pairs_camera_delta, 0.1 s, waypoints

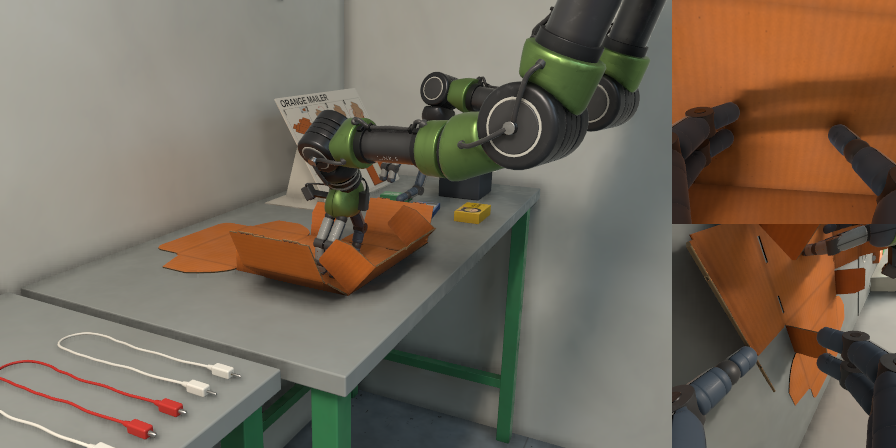R 127 -78 1304, -61 72 -33, -46 -66 -60, 47, tips 0 -31 145, 12 34 147, -12 34 146. L 11 65 1104, -6 95 31, 52 -23 82, 73, tips 0 45 145, 12 -43 146, -12 -48 145. Base. Camera 387, -1 -96 -28

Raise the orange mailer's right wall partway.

R: position x=+16 y=+26 z=+41 rotation rx=-1.0 ry=+0.2 rz=+1.3 grip=+5 thumb thumb_x=+0 thumb_y=-5 thumb_z=+0 index index_x=+0 index_y=+0 index_z=+0 middle middle_x=+0 middle_y=+0 middle_z=+0 | L: position x=+3 y=+14 z=+1 rotation rx=-1.3 ry=+0.4 rz=+0.7 grip=-3 thumb thumb_x=+0 thumb_y=+0 thumb_z=+1 index index_x=+0 index_y=+0 index_z=+0 middle middle_x=+0 middle_y=+5 middle_z=+1 | base forward=+0 left=+0 turn_left=+0.0
